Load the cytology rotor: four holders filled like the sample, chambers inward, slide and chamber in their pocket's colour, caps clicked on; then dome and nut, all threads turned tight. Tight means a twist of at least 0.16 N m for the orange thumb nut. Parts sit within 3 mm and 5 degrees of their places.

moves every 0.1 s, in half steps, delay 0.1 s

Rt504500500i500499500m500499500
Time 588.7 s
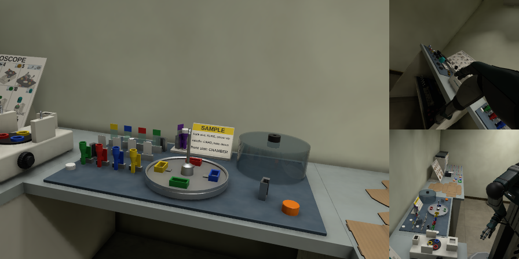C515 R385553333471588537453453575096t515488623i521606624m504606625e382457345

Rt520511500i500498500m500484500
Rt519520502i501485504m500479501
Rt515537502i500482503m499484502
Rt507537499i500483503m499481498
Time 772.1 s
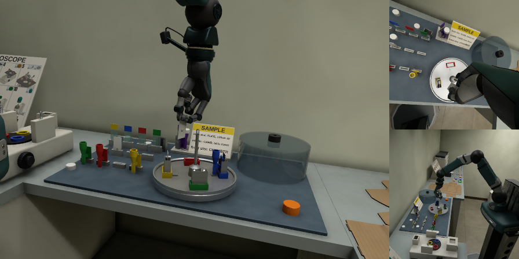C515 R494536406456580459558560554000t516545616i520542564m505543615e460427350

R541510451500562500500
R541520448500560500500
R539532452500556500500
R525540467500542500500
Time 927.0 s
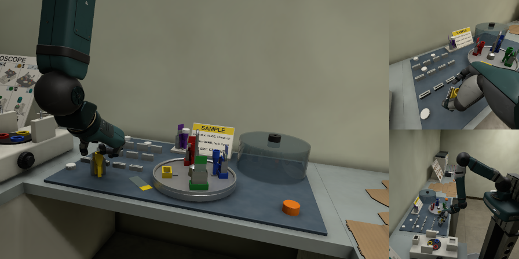C515 R445560410457574551587520544030t515516624i515578626m506544574e446430379

R492488496495464466500
R489498495494456457500
R490500497493454456500
R492502496493454456500
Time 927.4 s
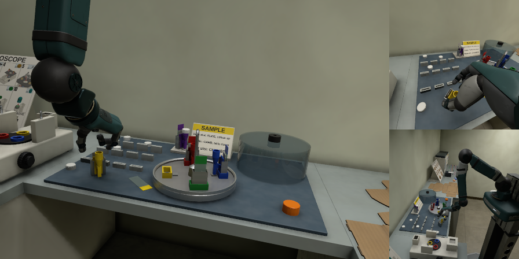C515 R444557408464585539577503563030t515516624i515578626m506544574e445425377

R492502496494454455500
R492502496493452453500
R493502497493452453500
R495502496494454455500
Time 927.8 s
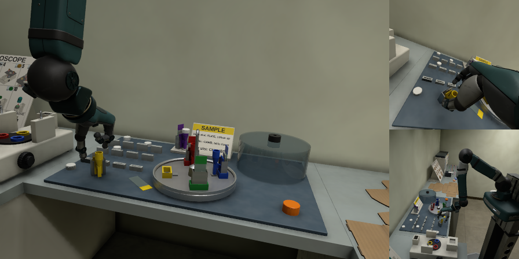C515 R443557407484595525549485586030t515516624i515578626m506544574e443424377

R495502496494454455500
R496502498495454452500
R497502500495454452500
R497502500495456452500
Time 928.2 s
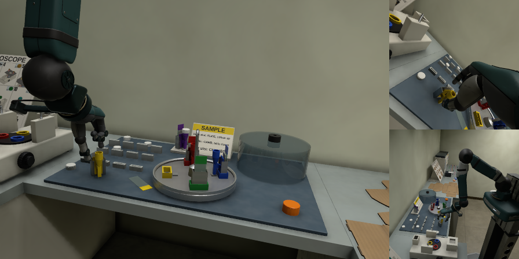C515 R444558406510597520511479597030t515516624i515578626m506544574e441425377

R497500500496456454500
R494500499498456452500
R493500500497456451500
R494500502497456451500
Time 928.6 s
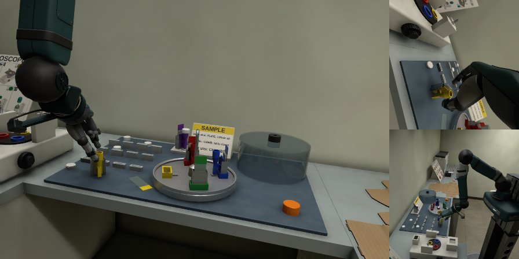C515 R444558406537589525472485595030t515516624i515578626m506544574e438426378

R494500502497456451500
R494502502499458451500
R494504502499460454500
R494510502500468463500
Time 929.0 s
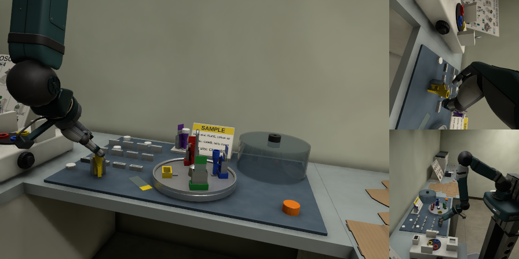C515 R444557407556573539441503580030t515516624i515578626m506544574e435428380

R496516501500478476500
R498512501501490487500
hold
R500500500500500500500
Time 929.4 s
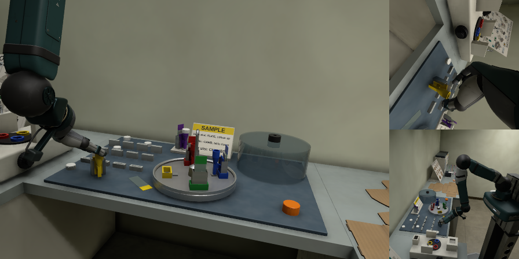C515 R443559408562561549430516569030t515516624i515578626m506544574e434433382

hold
hold
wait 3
R502512499
R502524499
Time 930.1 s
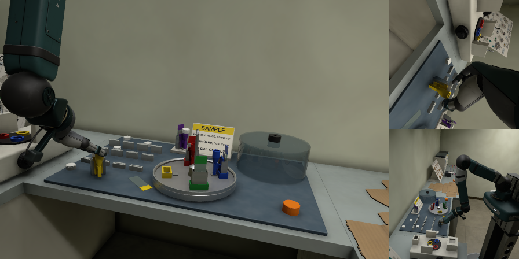C515 R443559408562561549430516569030t515516624i515578626m506544574e434433382

R502532499
R502534499
R500534497
R500532497
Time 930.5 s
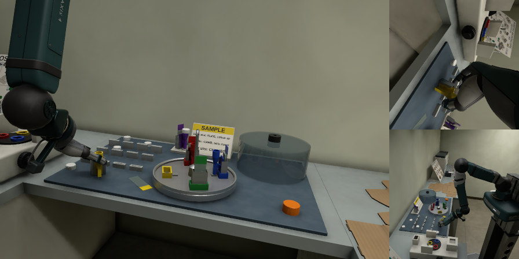C515 R443565408563561549430516569030t515516624i515578626m506544574e434440385

R502526496499500498500
R503516493
R502508489
R499502486
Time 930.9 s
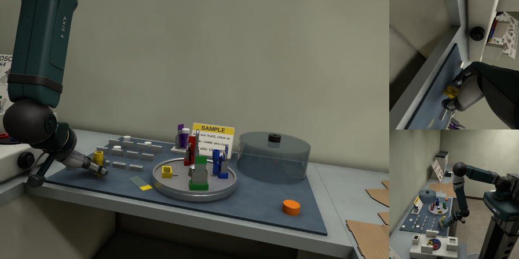C515 R444571407563560549430517569030t515516624i515578626m506544574e435446386

R501500484
R502500486
R504500485
R504500485500500497500
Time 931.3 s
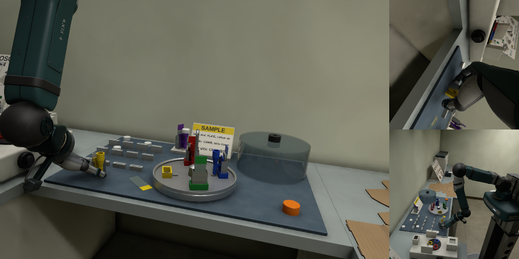C515 R444571404563560549430517570030t515516624i515578626m506544574e435447387

R507500485
R509500489
R510498490499502498500
R510500490
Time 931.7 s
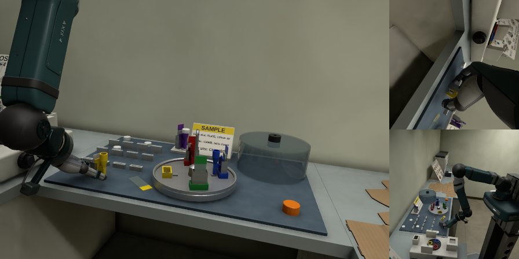C515 R445571401564559548431518570030t515516624i515578626m506544574e437448387

R507500493
hold
hold
hold
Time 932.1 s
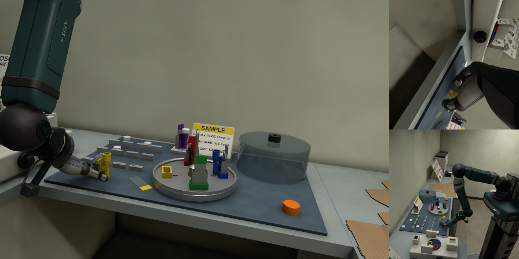C515 R446571399565559548432519570030t515516624i515578626m506544574e438448387

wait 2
R500500500502500499500
hold
R500500500500500500500
hold
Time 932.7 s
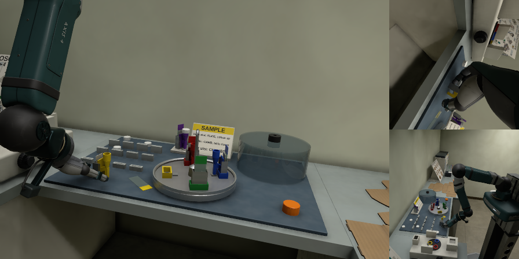C515 R447571399565559548431519570030t515516624i515578626m506544574e438449387

hold
hold
hold
hold
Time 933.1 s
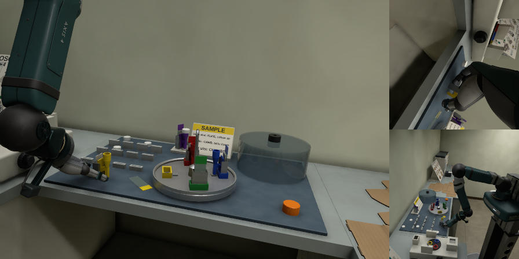C515 R446571399565559548431519570030t515516624i515578626m506544574e438448387

R505500496499500498500
R510498493
R513498493500502497500
R513500493500502497500
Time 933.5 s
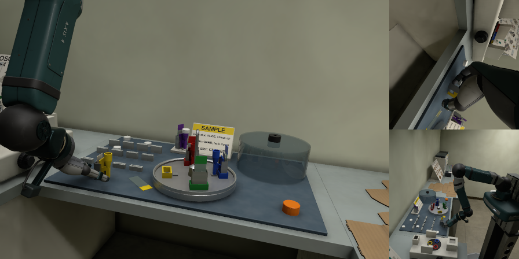C515 R447571399566558547432520570030t515516624i515578626m506544574e439448387

R514500495
R514500495499502496500
R512500496
R513500498
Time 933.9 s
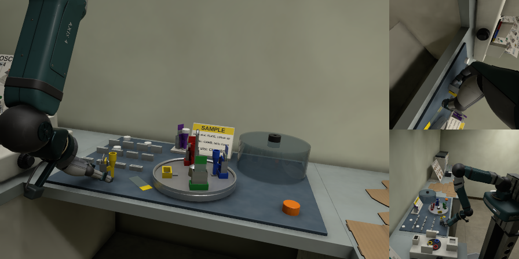C515 R450571398568557547433521571030t515516624i515578626m506544574e441449386

R513500498499502498500
R513500498499502496500
R509500499
hold
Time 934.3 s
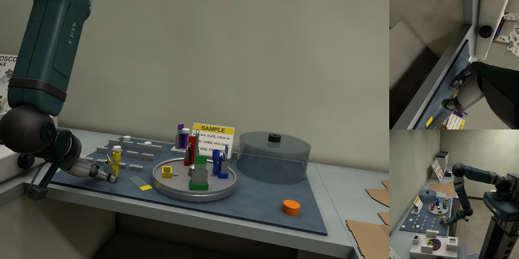C515 R453571397570556546434523572030t515516624i515578626m506544574e443449386

hold
hold
hold
hold
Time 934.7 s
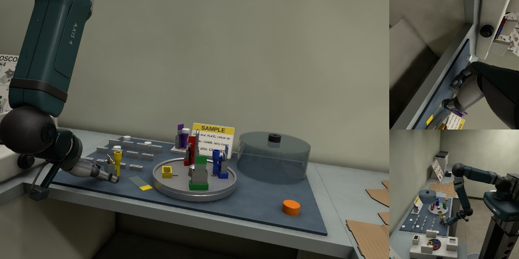C515 R453571397570555546435523572030t515516624i515578626m506544574e443449386

hold
hold
R497492500500500500500
R495484496500500503500
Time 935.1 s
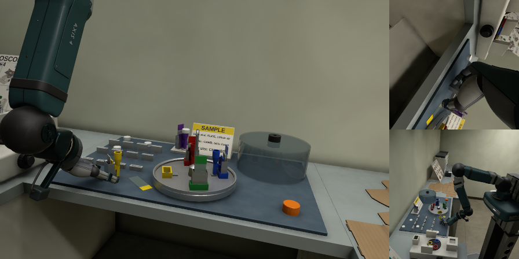C515 R453571397570555546435523572030t515516624i515578626m506544574e443449386

R496480498
R497476500
R500468500501502502500
R501460502500506507500
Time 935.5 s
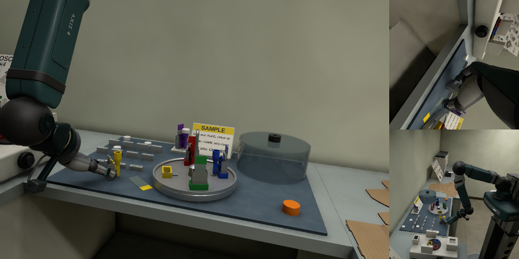C515 R452567397569556545434523572030t515516624i515578626m506544574e443445385

R502454506500516520500
R501450512498526531500
R500456524499532540500
R497468537499534543500
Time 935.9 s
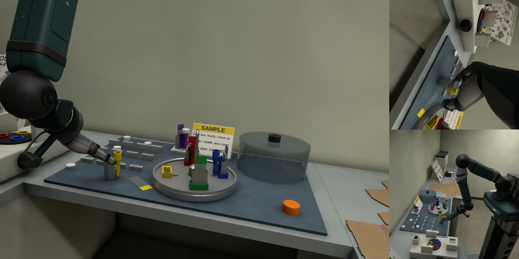C515 R452558398565566538440514579030t515516624i515578626m506544574e442431380

R496486542499528536500
R494498539500522527500
R496502525499512516500
hold
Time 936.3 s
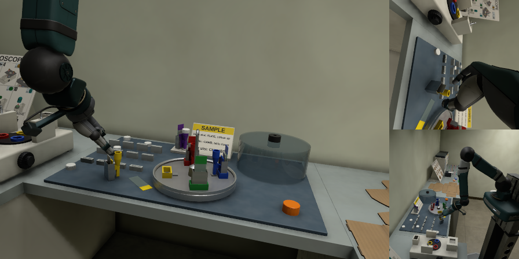C515 R451555405552581525456501590030t515516624i515578626m506544574e441421375

hold
hold
hold
hold
hold
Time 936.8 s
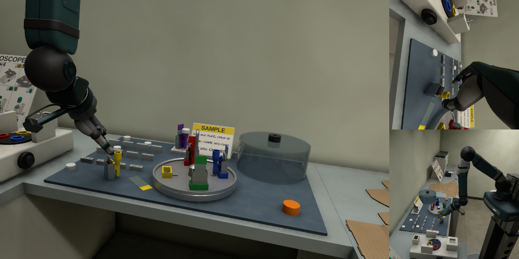C515 R451555406551583524457500590030t515516624i515578626m506544574e441421375

R496508488
R492516476
R492524469
R492530469
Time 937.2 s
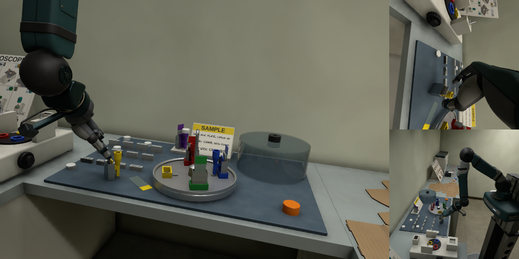C515 R450557403551583524457500590030t515516624i515578626m506544574e441422376

R495538479
R499544491497500500500
R502546499
R501542502
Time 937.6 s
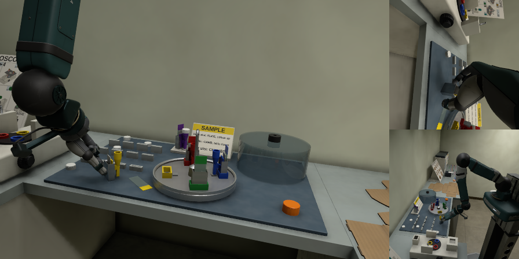C515 R449565399551583523457501590030t515516624i515578626m506544574e442431381

R501534502
R500524500
R504512502
R505504504499500498500
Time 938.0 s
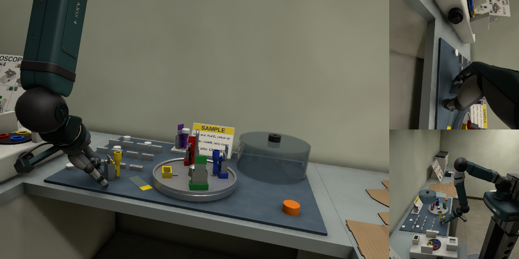C515 R450572399551583523457501590030t515516624i515578626m506544574e443439383

R508500504
R508498504
R505500504
R501500502
